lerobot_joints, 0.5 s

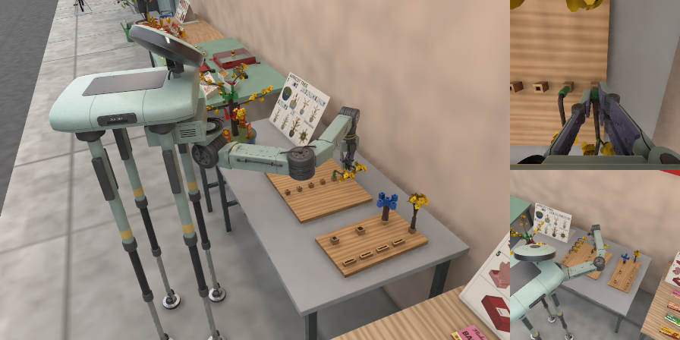R joints 33 90 -86 87 -88 92 -52, 785 116 81, -1 4 -100, 96 28 1, 11. Torso joints 600. Base. Camera 372 -1325 1070, 1 83 -56, 99 -7 -8
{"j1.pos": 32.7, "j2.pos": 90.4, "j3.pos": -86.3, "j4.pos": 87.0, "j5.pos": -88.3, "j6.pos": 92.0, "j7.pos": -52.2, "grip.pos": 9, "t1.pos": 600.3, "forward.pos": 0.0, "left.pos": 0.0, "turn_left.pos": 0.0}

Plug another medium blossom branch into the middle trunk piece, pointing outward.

{"j1.pos": 30.1, "j2.pos": 97.3, "j3.pos": -81.7, "j4.pos": 93.4, "j5.pos": -80.6, "j6.pos": 99.0, "j7.pos": -48.3, "grip.pos": 0, "t1.pos": 600.1, "forward.pos": 0.1, "left.pos": 0.1, "turn_left.pos": 0.0}
